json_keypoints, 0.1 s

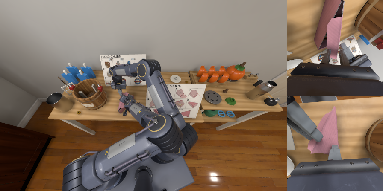R 549 6 101, -19 7 -98, 33 94 0, 0. L 486 -28 125, 78 7 -62, 37 75 55, 28. Base. Camera 40 -24 781, 52 -18 -83, -33 -94 0
{"right": {"points": [572.6, -2.5, 218.6, 546.0, -3.8, 101.1, 552.6, 15.1, 101.1]}, "left": {"points": [392.8, -37.0, 199.5, 495.2, -10.0, 138.3, 477.4, -46.3, 111.5]}, "base": [0.0, 0.0, 0.000]}

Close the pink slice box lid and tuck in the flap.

{"right": {"points": [572.9, -2.1, 218.5, 546.2, -3.4, 101.1, 552.7, 15.5, 101.1]}, "left": {"points": [392.7, -32.5, 199.1, 497.1, -5.5, 141.1, 481.0, -43.1, 114.9]}}
